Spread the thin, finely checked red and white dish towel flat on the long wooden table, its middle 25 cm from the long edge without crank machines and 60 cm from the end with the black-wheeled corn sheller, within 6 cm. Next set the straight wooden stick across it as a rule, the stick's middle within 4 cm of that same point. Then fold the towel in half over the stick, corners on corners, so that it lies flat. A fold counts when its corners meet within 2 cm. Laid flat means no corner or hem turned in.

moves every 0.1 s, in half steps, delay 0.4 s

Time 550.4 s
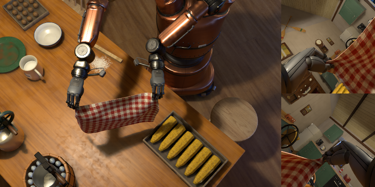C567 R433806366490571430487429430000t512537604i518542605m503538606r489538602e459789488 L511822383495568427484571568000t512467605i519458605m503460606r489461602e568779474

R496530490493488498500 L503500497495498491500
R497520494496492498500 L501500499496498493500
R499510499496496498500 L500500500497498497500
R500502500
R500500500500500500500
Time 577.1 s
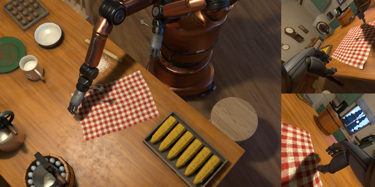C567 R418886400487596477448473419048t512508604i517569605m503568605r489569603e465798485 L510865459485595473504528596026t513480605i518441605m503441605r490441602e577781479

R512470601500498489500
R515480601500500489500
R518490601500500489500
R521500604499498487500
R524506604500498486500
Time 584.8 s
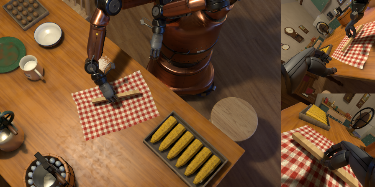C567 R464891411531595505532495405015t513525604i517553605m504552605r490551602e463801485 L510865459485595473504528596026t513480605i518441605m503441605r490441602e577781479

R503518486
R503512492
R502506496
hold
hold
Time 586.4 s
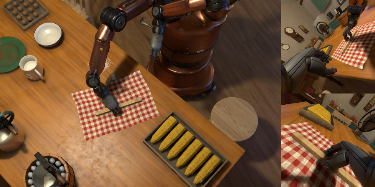C567 R466898403530595508540495409015t513525604i517553605m504552605r490551602e467811475 L510865459485595473504528596026t513480605i518441605m503441605r490441602e577781479

Rt499511497i500494498m500497499r500498499
Rt500504499i500498500m500499500r500499500
Rt500499500i500501500m500501500r500501500
Rt500497500i500503500m500503500r500503500
Rt500496500i500505500m500505500r500505500
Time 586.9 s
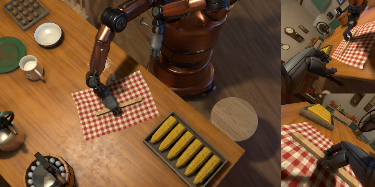C567 R466898403530595508540495409015t513525604i517552605m504552605r489551602e467812475 L510865459485595473504528596026t513480605i518441605m503441605r490441602e577781479

Rt500489500i500511500m500511500r500510500
Rt500492500i500509500r500510500
Rt500495500r500508500
hold
hold
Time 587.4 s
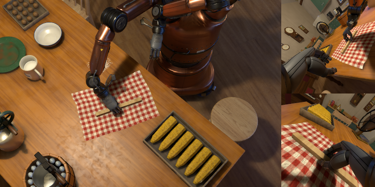C567 R466898403530595508540495409027t513519604i517559605m504558606r489557602e467812475 L510865459485595473504528596026t513480605i518441605m503441605r490441602e577781479

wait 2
R501494501t500491500i500509500m500509500r500509500 Lt500512500i500488500m500488500r500488500
R501486501 Lt500518500i500482500m500483501r500486501
R500474500 Lm500484500r500486500
R500464500 Lr500491500
R497456500499500501500 L499500499
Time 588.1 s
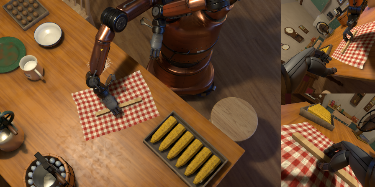C567 R467898403530595508540495409042t513512604i517566605m504566606r489567602e467811475 L510865459485595473504528596031t513482605i518439605m503439605r490439602e577781479

R491454503 L496504498501498499500
R476462506498500504500 L490510493504494499500
R459474511498502507500 L483516485507490499500
R437484518497502511500 L474524478511486498500
R422494522497504514500 L468530475513482496500
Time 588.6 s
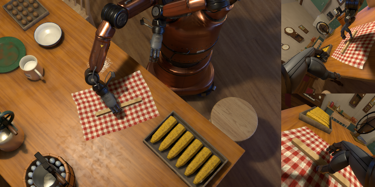C567 R466888403529595507540494409056t513505604i517573605m504573605r489574602e468804476 L510865459485595473504527596062t513498605i518424605m503423605r490423602e576782479

R414498523497504514500 L464534471514480495500
R413500524497504514500e477518513 L463534469514480495500
R410504524498504516500e481520515 L463536469514480495500
R410504524497504517500e484522507 L464536471514480495500
R413504524495504515500 L466536469513480496500
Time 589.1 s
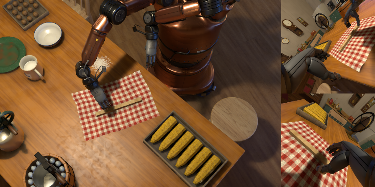C567 R448884407520598504538496408056t513505604i517573605m504573605r489574602e466803480 L503872453492598482490517598062t513498605i518424605m503423605r490423602e569790477

R420506523497504514500 L467536471513482496500
R431516521498504513500 L472542477511484498500
R447528514498502510500 L478548482509488497500
R467536509498502507500 L486548488504494499500
R483538505 L495544494503496500500
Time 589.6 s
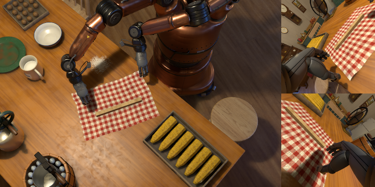C567 R424886414506600500535498406056t513505604i517573605m504573605r489574602e460810483 L493882445499600495473505596062t513498605i518424605m503423605r490423602e557806476

R494530503 L499532499
R499522501 L500522500
R500510500 L500510500
hold
hold
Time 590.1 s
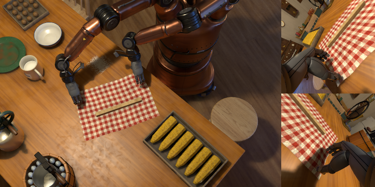C567 R415895416500600499534499406056t513505604i517573605m504573605r489574602e458820483 L490894443500600500466500594062t513498605i518424605m503423605r490423602e552818477

R501500499t500497500i500503500m500503500r500503500 L501504499
R501504499 L501508499
R501508499r500503500 L503510497
R501508499i500501500 L502510496
R501508499 L502510496
R501506499 L501508499
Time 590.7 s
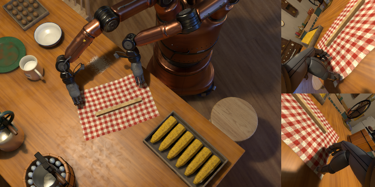C567 R415896416500600499534499406059t513504604i517575605m503575605r489575602e458822482 L490896442500600500466500594062t513498605i518424605m503423605r490423602e551819477

L500506500
L500502500
R500500500
hold
hold
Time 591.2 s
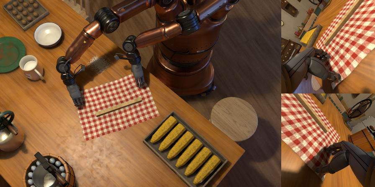C567 R415899415500600499534499406061t513502604i517576605m503576605r489577602e458823482 L490899442500600500466500594062t513498605i518424605m503423605r490423602e551821477

hold
R501502501 L501502501
R501506501 L501506501
R500508500 L500510500
R500506500 L500508500
R500508500 L500508500
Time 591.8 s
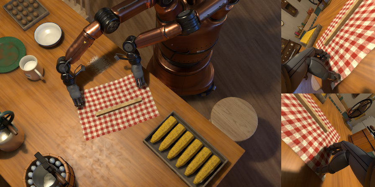C567 R415899415500600499534499406061t513502604i517576605m503576605r489577602e458823482 L490899442500600500466500594062t513498605i518424605m503423605r490423602e551821477

Rm500501500 L500510500
Rm499502500
hold
Lm501500501
L500510500499500499500t500499500
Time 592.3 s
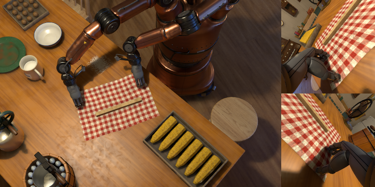C567 R415900415500600499534499406062t513502604i517576605m504576605r489577602e457825482 L490901441500600499466501594063t512499605i518424605m503423605r490423602e551822477

Rm500502501
Lm501500501
R500508500
L501508501
Rm499503501
R501510501500500500500t500500501 Lt500498500
hold
R499510501501500499500 L500510500
hold
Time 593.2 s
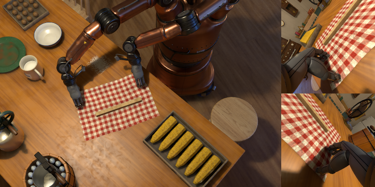C567 R415900415500600499534499406062t513502604i517576605m504576605r489577602e457825482 L490901442500600498466502594063t513499604i518424605m504423605r490423602e551822477

Rt500503500i500497500m500499500r500494500
Rt500510500i500493500m500497500 Lm500501500
Rt501517499i500490500m501494499
Ri500492500r500498500 Lt500497500
Rt500511499m500494500r500496500 L500508500
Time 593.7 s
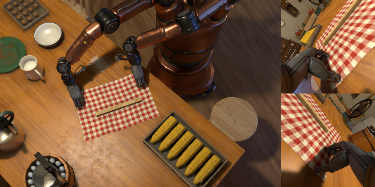C567 R415900415500600498534498406062t513502605i517576605m503577606r489576602e457825482 L490901442500600498466502594063t513499604i518424605m504423605r490423602e550822477

Ri500496500m500494500r500492500
Rm500494500r500491500 Lt500497501
Rt500502500r500493500 Lm499501501
Rt500501500i500497500m500496500r500495500
L500510500
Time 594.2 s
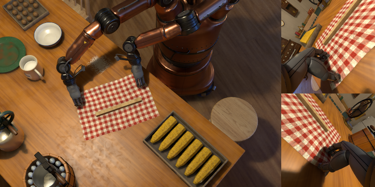C567 R415900415500600499534499406042t513514604i517566605m503570605r489568602e457825482 L490901442500600499466501594063t513498604i518424605m504423605r490423602e551822477

Rr500498500 Lt500497500m500501500
R501510501t500501500
Rr500499500
Rm500499500
Rr500499500 L500508500499500499500
hold
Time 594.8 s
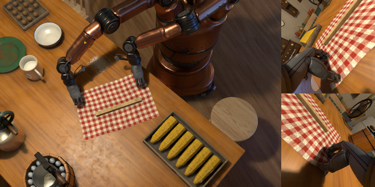C567 R415900415500600499533499406038t512514604i517564605m504565605r489559602e457825482 L490901442500600499466501594062t512498604i518424605m503423605r490423602e551822477

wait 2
Rt501503500i500497500m500499500 Lt501493500i500505500m500505500r500504500
Rt501510499i500493499m500496500 Lt500494500
Rt502519496i500488498m500494499 L501510499500500500500i500505500m500505500r500504500
R500512500t502524494i500485497m500492499r500499500 Lt500494500i500505500m500505500r500505500
Rt502521494i500487497m500493499r500497500 Li500505500m500505500r500505500
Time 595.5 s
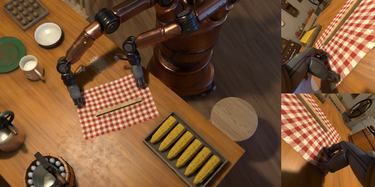C567 R415900415500600498533498406037t512514604i517564605m504564605r489558602e457825482 L490901442500600498466502594061t512498604i518425605m503424605r490424602e550822477

Rt501513496i500489497m500494499r500495500 L501508501t501494500i500505500m500505500r500505500
R500508503t500507498i500491498m500494499r500494500 Lt501494500i500505500m500505500r500505500
Rt500506498i500492498r500495500 Lt500493500i500505500m500505500r500505500
Rt500507498i500491498m500495500r500496500 Li500505500m500505500r500505500
Rt501508497i499490497r500496500 Lt500499500i500505500m500505500r500505500
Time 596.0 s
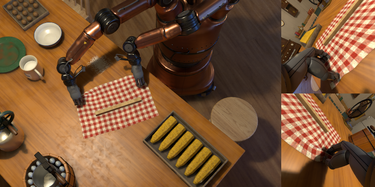C567 R416900415500600498534498406003t514537599i517550603m504555603r489555602e457825482 L490901441500600498466501594052t512495604i517433605m503429605r490432602e551822477

Rt501509497i499490497m500496499 Li500505500m500505500r500505500
Ri499489497m500495499r500497500 Li500506500m500505500r500506500
Rt501510496i500489496 Li500506500m500505500r500505500
Rt501511496i500488496m500495499r500497500 Li500506500m500499500r500506500
Lm500498500r500506500
